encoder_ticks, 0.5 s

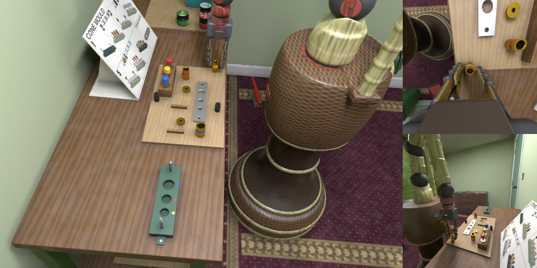R joints 22 12 43 111 0 14 -108, 402 -148 66, 0 0 -100, 100 -5 0, 38. Torso joints 267. Base. Camera 487 881 835, -3 -64 -77, -100 -1 5
2296,2179,2534,3312,2044,2212,815,38,267,0,0,2048

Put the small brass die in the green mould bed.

2296,2186,2538,3308,2044,2203,815,13,267,0,0,2048
